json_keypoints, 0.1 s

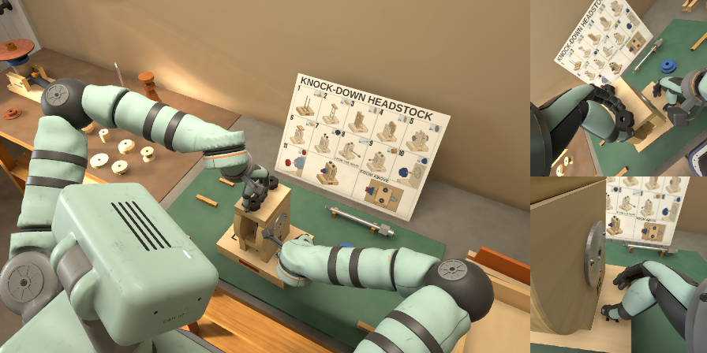R 452 -19 70, 5 57 -82, 92 -34 -18, 40, tips 13 13 105, 20 65 105, 5 65 105. L 428 51 241, -22 1 -97, -97 4 22, 31, tips 12 -16 105, 20 -60 105, 5 -60 105. Base. Camera -18 -257 908, 58 36 -74, 50 -87 -3
{"right": {"points": [446.4, -86.8, 168.5, 424.4, -8.9, 75.0, 479.4, -28.9, 64.4], "thumb": [12.8, 13.2, 104.5], "index": [19.7, 65.2, 105.4], "middle": [5.4, 65.5, 104.9]}, "left": {"points": [454.8, 49.8, 357.9, 403.1, 51.6, 246.7, 452.8, 49.8, 235.2], "thumb": [11.7, -16.0, 104.6], "index": [19.9, -59.7, 105.5], "middle": [5.3, -59.5, 104.7]}, "base": [0.0, 0.0, 0.000]}

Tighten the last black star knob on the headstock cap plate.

{"right": {"points": [447.5, -86.9, 163.4, 423.2, -8.2, 70.7, 480.9, -29.5, 58.7], "thumb": [13.0, 12.5, 104.5], "index": [19.7, 65.1, 105.0], "middle": [3.9, 72.5, 107.1]}, "left": {"points": [454.9, 54.8, 357.5, 401.4, 46.4, 246.8, 455.2, 54.8, 234.3], "thumb": [12.7, -13.0, 104.6], "index": [19.9, -62.7, 105.5], "middle": [5.3, -62.5, 104.7]}, "base": [-0.1, 0.2, 0.000]}
